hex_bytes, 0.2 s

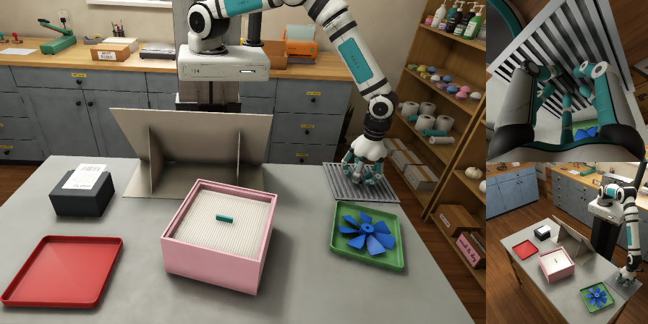R 412 575 790, 0 100 0, -1 0 -100, 46, tips 0 -31 147, 29 -9 147, 18 25 146, -18 25 147, -29 -9 147. Base. Camera 599, 3 56 83, 100 -5 0

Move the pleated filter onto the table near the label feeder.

801800796800800800A8F8007B97FF8447EF7F882882E7F97D682D7FA7B67E8808800800800
